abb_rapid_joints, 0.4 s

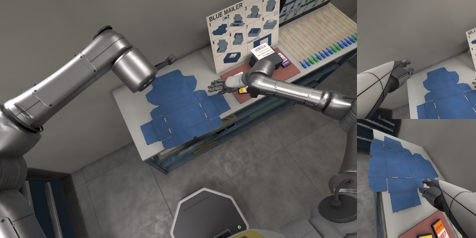R joints 24 66 -42 102 71 -50 -9, 582 -408 936, -11 -9 -99, 75 65 -14, 40, tips 30 104 101, 29 155 105, 5 166 110, -19 156 105. L joints 98 34 -78 86 -107 75 -94, 642 -64 1236, -9 -17 -98, -98 -13 12, 39, tips 30 -105 101, 29 -155 104, 5 -166 110, -19 -157 105. Torso joints 890. Base. Camera 279 -17 1786, 35 -11 -93, -46 -88 -7
T_ROB_R: MoveAbsJ [24.3,66.2,-41.7,101.7,70.6,-49.9,-9.2], vmax, fine, tool0;
T_ROB_R: g_MoveTo 39.7;
T_ROB_R: Set_thumb [30.4,104.4,101.4];
T_ROB_R: Set_index [28.9,154.8,104.7];
T_ROB_R: Set_middle [4.8,165.8,110.3];
T_ROB_R: Set_ring [-19.1,156.4,105.0];
T_ROB_L: MoveAbsJ [98.1,34.4,-78.3,85.6,-106.5,75.4,-94.0], vmax, fine, tool0;
T_ROB_L: g_MoveTo 39.4;
T_ROB_L: Set_thumb [30.5,-104.8,100.9];
T_ROB_L: Set_index [28.7,-155.3,104.1];
T_ROB_L: Set_middle [4.8,-165.5,110.0];
T_ROB_L: Set_ring [-18.9,-157.3,104.8];
Set_torso [889.9];
Set_base [0.0,0.0,0.0];

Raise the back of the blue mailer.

T_ROB_R: g_MoveTo 40.2;
T_ROB_R: Set_thumb [30.1,104.5,101.5];
T_ROB_R: Set_index [29.0,155.1,104.1];
T_ROB_R: Set_middle [4.9,165.8,110.3];
T_ROB_R: Set_ring [-19.0,156.8,104.7];
T_ROB_L: MoveAbsJ [96.9,34.8,-84.7,86.3,-94.0,66.1,-69.5], vmax, fine, tool0;
T_ROB_L: Set_thumb [30.2,-105.0,101.1];
T_ROB_L: Set_index [28.6,-155.4,104.0];
T_ROB_L: Set_middle [4.9,-165.6,110.0];
T_ROB_L: Set_ring [-18.9,-158.9,103.4];
Set_base [0.0,0.1,0.0];
